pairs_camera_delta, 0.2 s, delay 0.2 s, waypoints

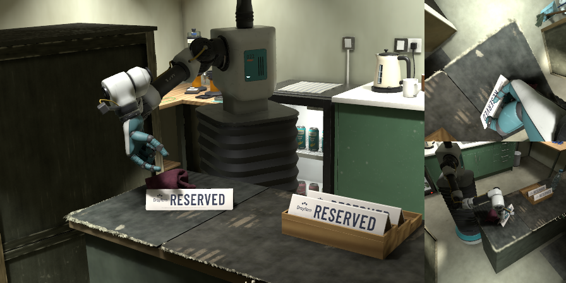R -139 51 1579, 83 53 -17, -42 80 42, 19, tips 15 23 124, 15 71 126, 7 43 74, -10 40 66, -22 40 59. Base. Camera 600, -5 -96 -26

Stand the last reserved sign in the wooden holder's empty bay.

position x=-33 y=+0 z=+27 rotation rx=-0.5 ry=-8.9 rz=+0.8 grip=+2 thumb thumb_x=+0 thumb_y=-1 thumb_z=+0 index index_x=+0 index_y=+1 index_z=+0 middle middle_x=+0 middle_y=+0 middle_z=-1 ring ring_x=+0 ring_y=+1 ring_z=-1 little little_x=+0 little_y=+0 little_z=+0 | base forward=+0 left=+0 turn_left=+0.0
